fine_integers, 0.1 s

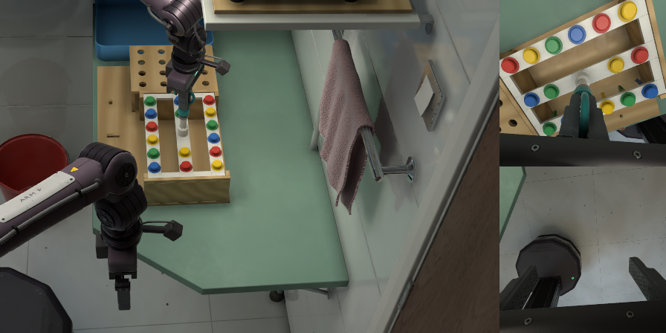R 419 -309 1063, 0 0 -100, 0 -100 0, 110. L 559 244 941, 0 0 -100, -45 -89 0, 6. Base. Camera 446 -1114 2317, 14 64 -76, 99 -10 9
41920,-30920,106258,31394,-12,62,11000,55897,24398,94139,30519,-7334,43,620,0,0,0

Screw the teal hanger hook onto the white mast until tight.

41937,-30910,106260,31389,-12,70,11000,55888,24327,94071,28019,-14131,15,0,12,1,-3
